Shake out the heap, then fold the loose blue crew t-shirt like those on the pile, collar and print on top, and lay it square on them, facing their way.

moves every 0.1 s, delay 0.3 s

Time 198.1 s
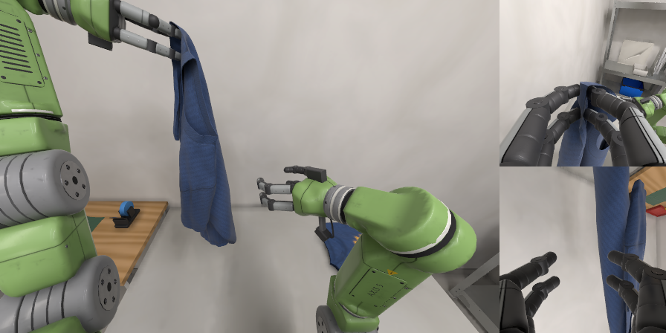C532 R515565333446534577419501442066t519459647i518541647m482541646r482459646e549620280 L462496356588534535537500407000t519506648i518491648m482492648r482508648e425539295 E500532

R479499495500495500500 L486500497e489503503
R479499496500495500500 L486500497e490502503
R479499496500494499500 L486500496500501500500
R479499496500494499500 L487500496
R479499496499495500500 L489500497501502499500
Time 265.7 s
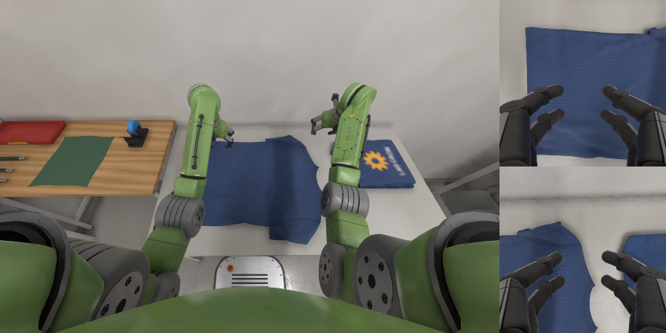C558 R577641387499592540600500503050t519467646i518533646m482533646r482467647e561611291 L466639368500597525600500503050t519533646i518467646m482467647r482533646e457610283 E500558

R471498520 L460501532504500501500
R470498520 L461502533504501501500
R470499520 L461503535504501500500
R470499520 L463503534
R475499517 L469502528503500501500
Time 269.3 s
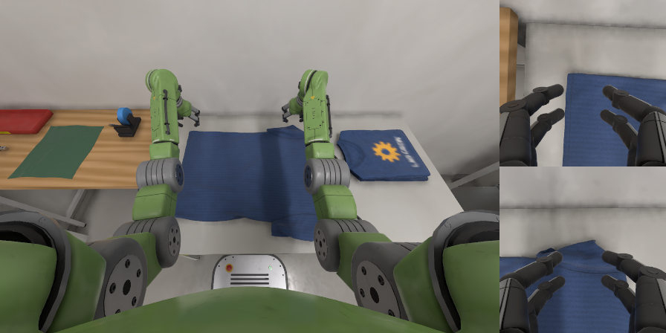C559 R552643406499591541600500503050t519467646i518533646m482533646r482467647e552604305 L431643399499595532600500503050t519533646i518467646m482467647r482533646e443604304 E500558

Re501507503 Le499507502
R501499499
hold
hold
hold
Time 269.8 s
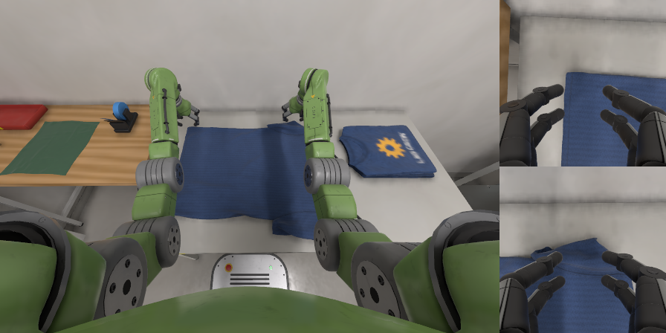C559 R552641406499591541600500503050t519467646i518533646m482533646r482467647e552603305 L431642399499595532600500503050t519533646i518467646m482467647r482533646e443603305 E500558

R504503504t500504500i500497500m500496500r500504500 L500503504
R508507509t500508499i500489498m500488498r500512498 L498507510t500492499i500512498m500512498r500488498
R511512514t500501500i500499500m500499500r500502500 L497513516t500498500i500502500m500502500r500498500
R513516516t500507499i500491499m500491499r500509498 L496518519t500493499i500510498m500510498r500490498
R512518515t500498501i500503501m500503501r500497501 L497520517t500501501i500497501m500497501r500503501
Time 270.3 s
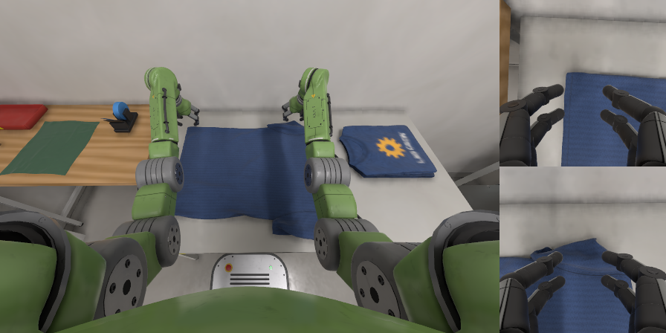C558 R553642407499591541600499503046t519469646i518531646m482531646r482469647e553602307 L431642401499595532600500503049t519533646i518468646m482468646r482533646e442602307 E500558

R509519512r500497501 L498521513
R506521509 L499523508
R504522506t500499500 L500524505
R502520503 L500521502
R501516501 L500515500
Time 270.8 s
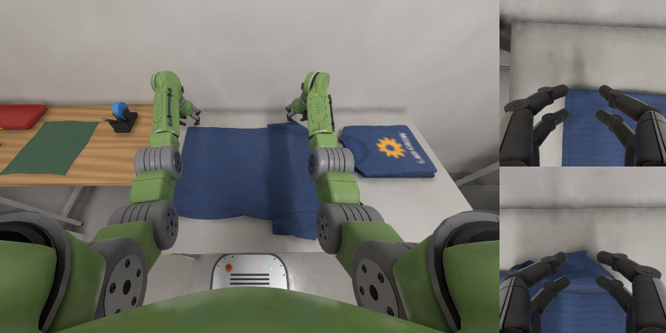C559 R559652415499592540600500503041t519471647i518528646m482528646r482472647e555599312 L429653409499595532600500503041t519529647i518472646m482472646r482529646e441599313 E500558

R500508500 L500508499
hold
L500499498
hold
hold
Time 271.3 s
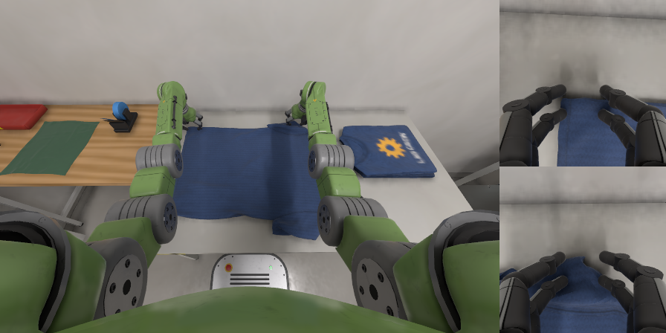C559 R560660417499591541600500503043t519471647i518529646m482529646r482471647e555600314 L429661411499595532600500503042t519529647i518471647m482471647r482529647e441600314 E500558

hold
L500498498
R500498498
L500498498
hold
hold
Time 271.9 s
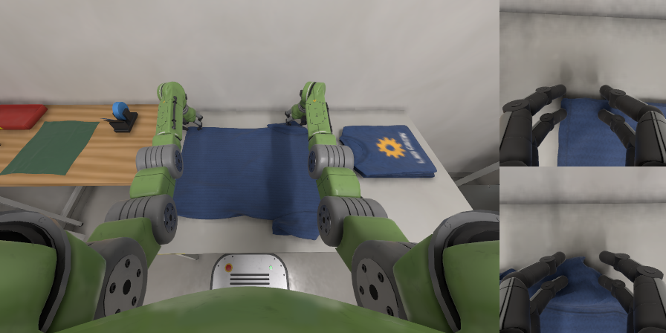C559 R560660417499591541600500503043t519471647i518529646m482529646r482471647e555600314 L429661411499595532600500503042t519529647i518471647m482471647r482529647e441600313 E500558

hold
R500501499 L501501498
R500503499 L500502498
R500503498 L500503498
R501503498 L500503499
R501503498 L501504499
R500504498 L501504498
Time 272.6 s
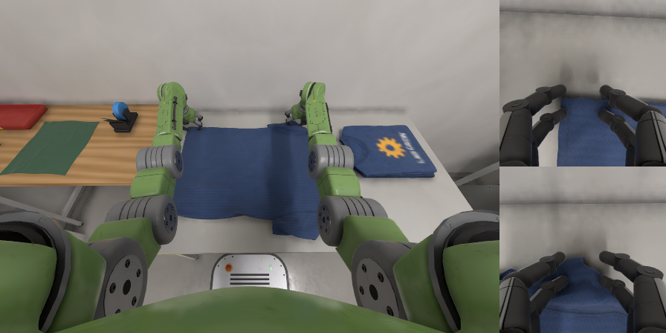C559 R560661417499591541600499503043t519471647i518529646m482529646r482471647e555600314 L429662411499595532600500503042t519529647i518471647m482471647r482529647e441600313 E500558

R500504499 L500504498
R500497499 L500499498
hold
hold
hold
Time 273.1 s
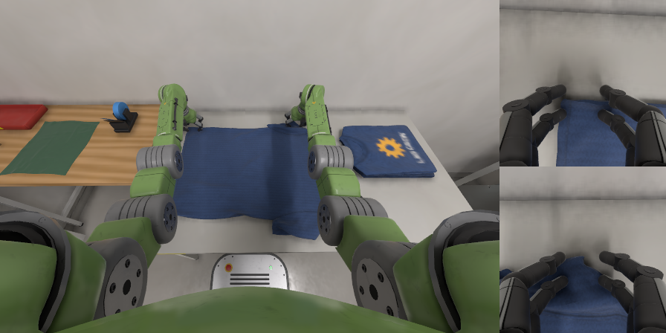C558 R560663417499591541600499503043t519471647i518529646m482529646r482471647e555601314 L429663411499595533600500503042t519529647i518471647m482470647r482529646e441601314 E500558

hold
hold
R500500499 Lm500501500
R500501499 L501501499
R500502500 Lr500500501
R500503500 L500502499
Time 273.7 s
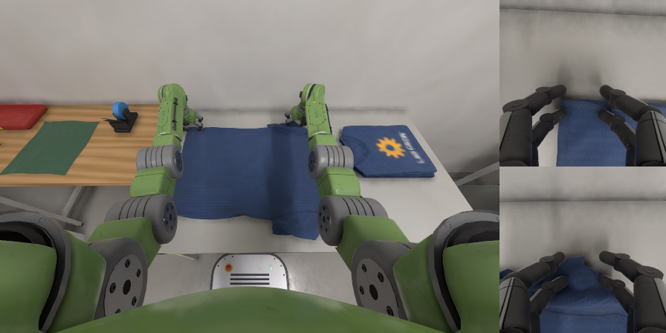C559 R560662417499591541600500503043t519471647i518529646m482529646r482471647e555600314 L429663411499595532600500503042t519529647i518471647m482470647r482529646e441601314 E500558

R500503500
R500503500
R500504500r500499500
hold
hold
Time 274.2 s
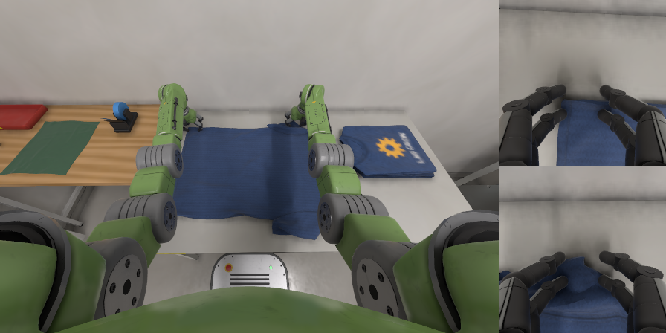C558 R560663418499591541600500503043t519471647i518529646m482529646r482471646e555600316 L429663411499595532600500503042t519529647i518471647m482471647r482529647e441600315 E500558

Rt500503500i500498500m500498500r500501501 Lt500497500i500503500m500503500r500497500
Rt500505500i500496500m500495500r500503501 Lt500495500i500505500m500505500r500495500
Rt500505500 Lt500495500m500505500r500495500
Rt500505500i500496500m500495500r500504501 Lt500495500i500505500m500505500r500495500
Rt500505500i500496500m500495500r500504500 Lt500495500i500505500m500505500r500495500
Rt500505500i500496500m500495500r500504500 Lt500495500i500505500m500505500r500495500
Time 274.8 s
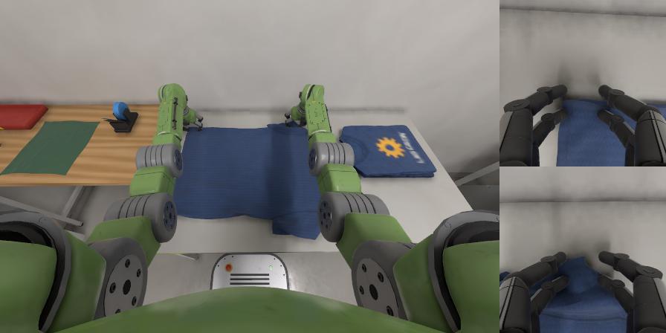C558 R560663419499591541600500503036t519474647i518527646m482526646r482472646e555599316 L429663411499595532600500503036t519525647i518474647m482474647r482527647e441600315 E500558

Rt500505500i500496500m500495500r500505500 Lt500495500i500505500m500505500r500495500
Rt500505500i500496500m500495500 Lt500495500i500505500m500505500r500495500
Rt500505500i500496500m500495500 Lt500495500i500505500m500505500r500495500
Rt500505500i500496500m500495500r500504500 Lt500495500i500505500m500505500r500495500
Rt500505500i500496500m500495500 Lt500495500i500505500m500505500r500495500
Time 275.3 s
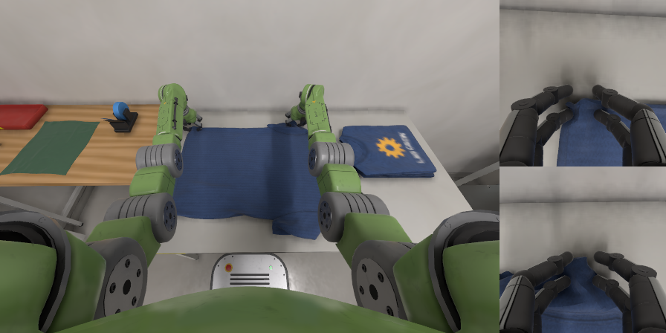C558 R560663419499591541600500503024t519481647i518522646m482520646r482475646e555599316 L429663411499595532600500503022t519518647i518480647m482480647r482523647e441600315 E500558

Rt500505500i500496501m500495500r500504501 Lt500495500i500505500m500505500r500495500
Rt500505500i500496501m500495500 Lt500495500i500505500m500505500r500494500
Rt500505500i500495500m500495500r500504501 Lt500495500i500505500m500505500r500494500
Rt500505500i500494500m500495500r500505500 Lt500495500i500505500m500505500r500494500
Rt500505500i500494500m500495500r500505500 L500503499t500495500i500505500m500506500r500493500
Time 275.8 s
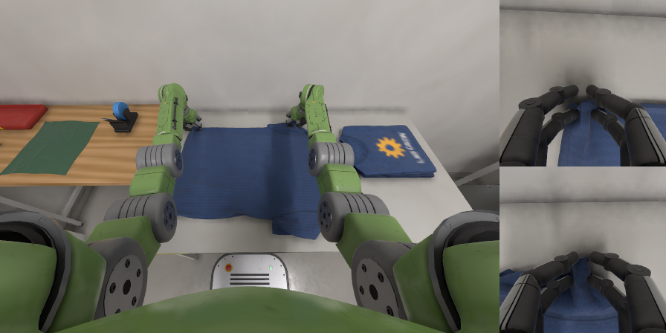C558 R560663419499591541600500503009t519490647i518516647m482512647r482479646e555599316 L429663411499595532600500503005t519510647i518488647m482487647r482519647e441600315 E500558

Rt500505500i500494500m500495500r500505500 Lt500494500i500506500m500506500r500498500
R501504498t500505500i500494500m500494500r500505500 Li500507499m500506499r500500499
Ri500493499m500494500r500505500 Li500508499m500507499r500500499
R501505498i500491498m500494499r500501500 Lt499493497i500510496m500507497r500492498
Rt500509496i500487494m500490495r500509497 Lt499483491i500523487m500520489r500477491
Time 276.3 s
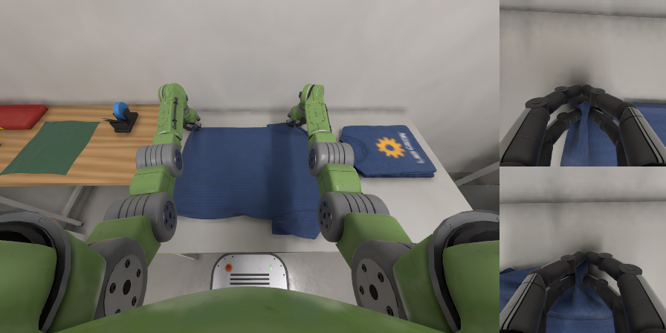C558 R559663419499591541600500503000t519496647i518510648m482506647r482483647e555599316 L429663412499595532600500503000t519504648i518492648m482493648r482515647e441600315 E500558

Rt500521488i500471483m500473483r500527487 L501503498t500472482i500537474m500533477r500463480
Rt500531479i500458469m500461470r500541476 Lt500466475i500545463m500540467r500456469
Rt500533475i500455463m500459465r500543471 Lt500467476r500456470
Rt500532476i500455464r500542472
Lm500539468
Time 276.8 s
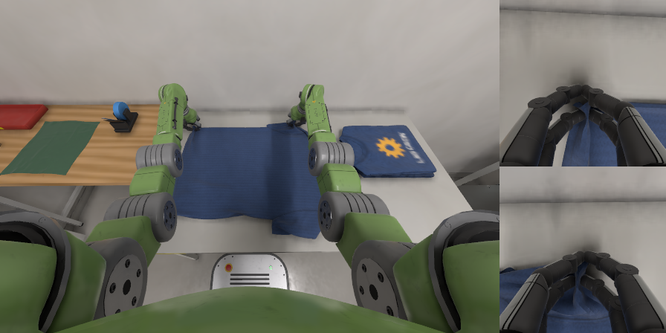C558 R560663419499591541600500503000t519498647i518508648m482502647r482485646e555599316 L429663412499595532600500503000t519502647i518493648m482497646r482513646e441600315 E500558

Rm500459466
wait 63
R501499497500500500500 L500499498501500500500
R501493496501500500500 L500496497
R500485494 L500490495502500500500
R500477491502500500500 L500485493503500500500
R500475489503500500500 L500484492504500500500
R500477487 L500485491504500500500
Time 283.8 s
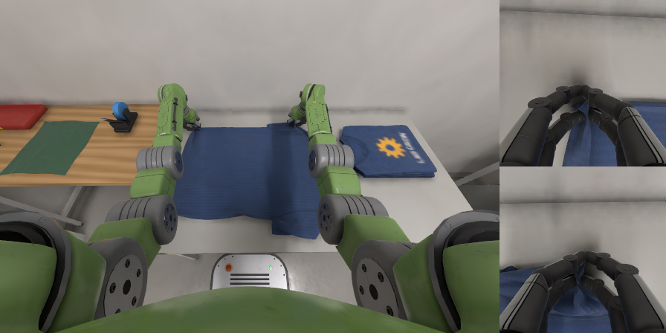C559 R560660417499591541600500503000t519499647i518508648m482502646r482486645e555601313 L429661410499594534600500503000t518502647i518493648m482497645r482513646e441602312 E500558

R500480486502500500500 L500487490503500501500
R500482484502500500500 L500488490502500501500
R500483481502500500500 L500489488502500500500
R500484479502500500500 L499490486503500500500
R500486477 L499491485503500500500
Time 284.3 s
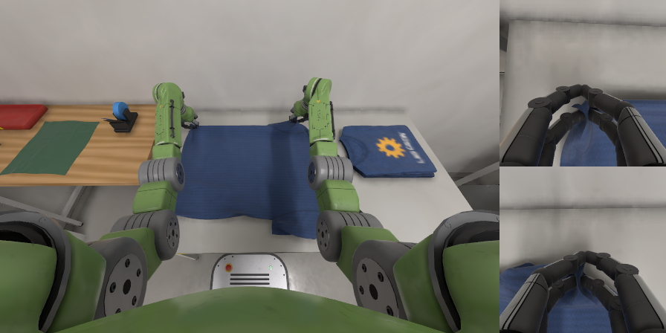C559 R560650412499589545600500503000t519499647i518508648m482502646r482486645e555605308 L429655407499592539600500503000t518502647i518493648m482497645r482513646e442606307 E500558

R500488477501500500500 L500492485502500500500
R500490477502500500500 L500494485502500500500
R501492476 L500495485502500500500
R501493475501500500500 L500495484502500500500
R500495475502500500500 L499496484502500500500
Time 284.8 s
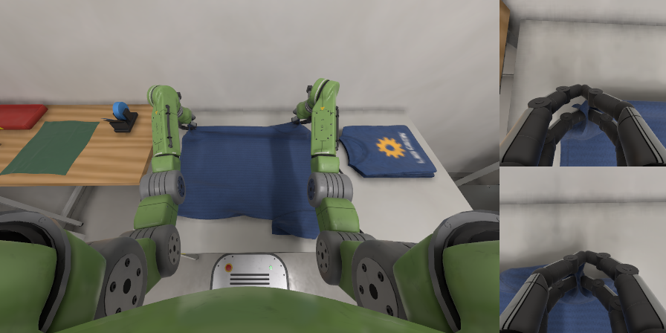C559 R559642400499587549600500502000t519499647i518508648m482502646r482486645e555612296 L429650400499590544600500503000t518502647i518493648m482497645r482513646e443612298 E500558

R500498475 L499498484503500500500
R501500475501500500500 L499500484503500500500
R501501475502500500500 L500501483502500500500
R500503474502500500500 L500501483502500500500
R500504475 L500502484503500500500
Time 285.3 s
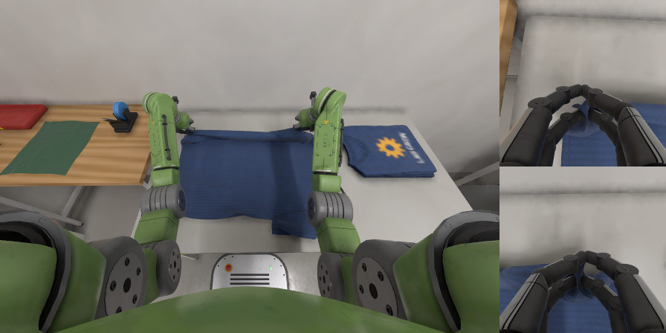C558 R559640389499586552600500503000t519499647i518508648m482502646r482486645e554616286 L429648393499588548600500503000t518502647i518493648m482497645r482513646e443616291 E500558

R500505476501500500500 L500503485503500500500
R500508476502500500500 L499505485502500500500
R500511476502500500500 L499506485502500500500
R500513478502500500500 L499507485503500500500
R500515480502500500500 L500509486503500500500
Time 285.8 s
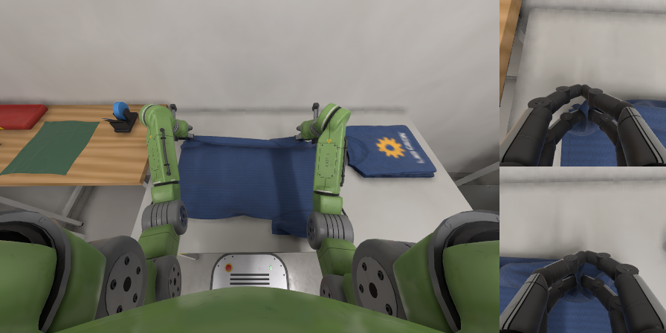C558 R559642375499583555600500502000t519499647i518508648m482502646r482486645e553624271 L428650384498585552600500503000t518502647i518493648m482497646r482513646e444623280 E500558

R500518483502500500500 L500511489503500500500
R500519486502500500500 L500512491503500500500
R500521488503500500500 L500513492503500501500
R500522490 L500514493503500501500
R500519493502500500500 L500512495503501500500
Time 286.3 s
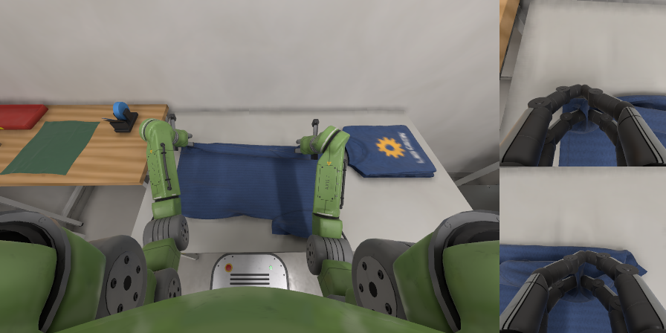C558 R559650366499581558600500502000t519499647i518508648m482502646r482486645e552628260 L428654379499583556600500503000t518502647i518493648m482497646r482513646e445627273 E500558

R500514496502500500500 L500508497503500500500
R500508498 L500505498
hold
hold
hold
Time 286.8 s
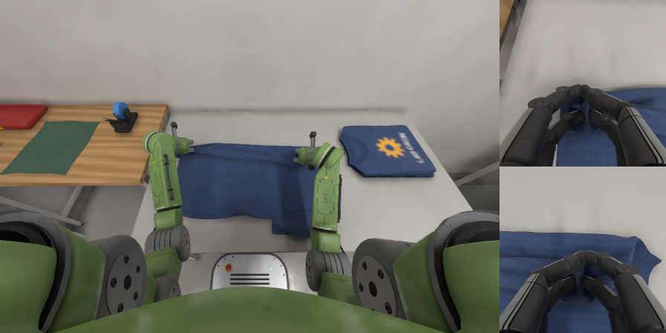C558 R559659363499579561600500502000t519499647i518508648m482502646r482486645e552632251 L428660376498580560600500503000t518502647i518493648m482497645r482513646e447631266 E500558

hold
hold
hold
hold
R500500500
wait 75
R500496501501500500500 L500498500501500500500
R500491504503501500500 L500495501503500500500
R500485507504501500500 L499492502505500500500
R500482509505502500500 L499489503506500500500
R500481511506502500500 L500489505506500500500
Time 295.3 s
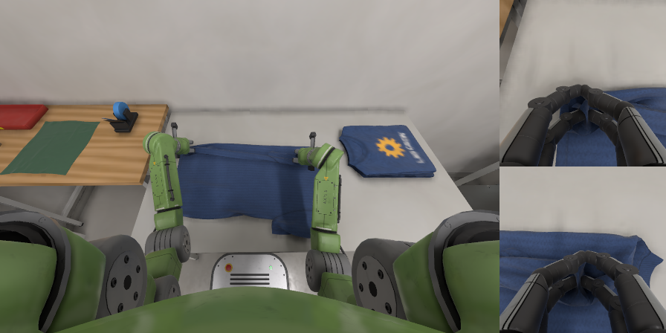C558 R559659363499579561600500502000t519499647i518508648m482502646r482486645e552632252 L428660376498580561600500503000t518502647i518493648m482497645r482513646e447631266 E500558

R500482512506502500500 L500490506506501500500
R499483512506502500500 L500490506506501500500
R499484513506502500500 L499490506506500500500
R500485513506502500500 L500492507506500500500
R501487514507502499500 L500492508507500500500
